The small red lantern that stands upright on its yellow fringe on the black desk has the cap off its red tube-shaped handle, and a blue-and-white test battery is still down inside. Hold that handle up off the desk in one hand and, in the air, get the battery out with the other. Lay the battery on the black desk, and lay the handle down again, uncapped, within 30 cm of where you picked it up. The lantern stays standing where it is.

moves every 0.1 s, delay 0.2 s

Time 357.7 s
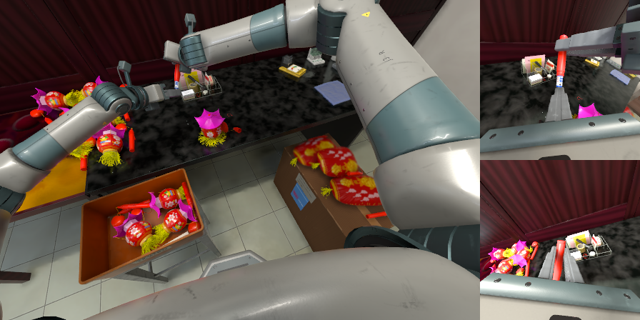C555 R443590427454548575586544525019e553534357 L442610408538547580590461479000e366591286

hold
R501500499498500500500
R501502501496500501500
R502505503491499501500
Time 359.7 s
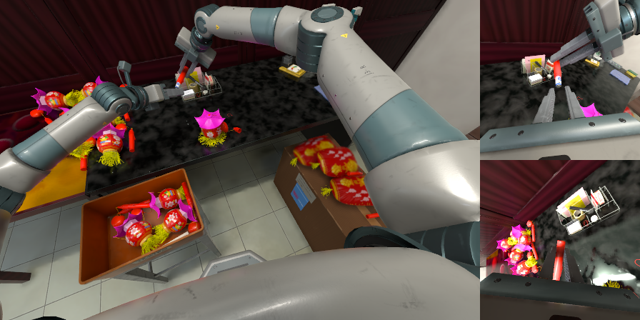C555 R443605433446578532580559490019e546544357 L442611408538547580590461479027e366591286

L499493504
L498488509
L498485512
L498485512
L499487509
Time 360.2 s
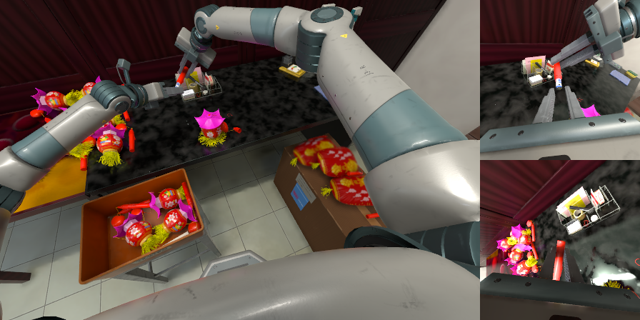C555 R443605433446578532580559490019e546544357 L441609409538547580590461479027e366590287

L499492505
L501495502
hold
L501498500500500500483
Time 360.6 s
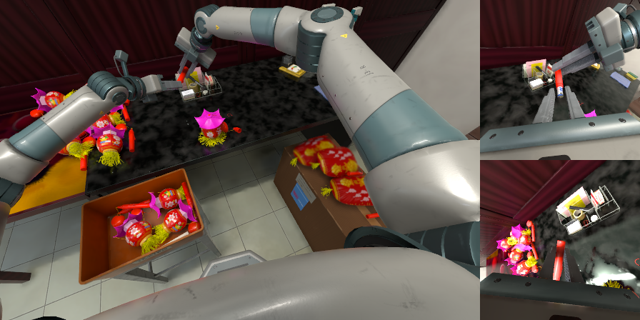C555 R443605433446578532580559490019e546544357 L440605413538547579590461479027e367587290

hold
hold
L501498499500500500495
hold
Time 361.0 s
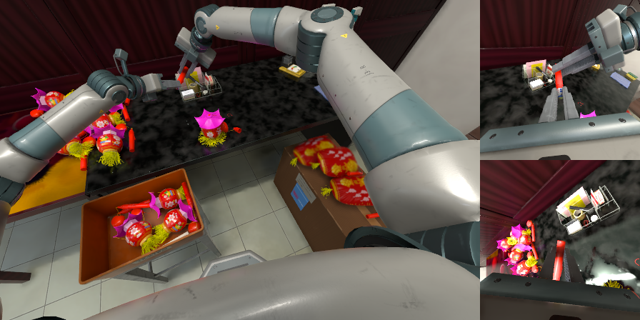C555 R443605433446578532580559490019e546544357 L440605413539547579590461479013e367587290

hold
hold
L501499499
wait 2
L500499493
L499500486
L496502476500500501500
R502499499 L494507470500500502500e486504481
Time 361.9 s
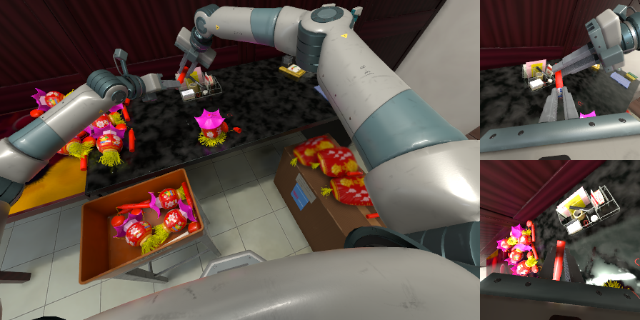C555 R443605433446578532580559490019e546544357 L440605412538547579590461480013e367587289

R506501499500499498500 L491522474499499507500e490506484
R512506499499498497500 L488540483498498513500e497510490
R524513499498495493500 L485557493498498518500e505514497
R536522500498493490500 L483568498497498522500e510518501
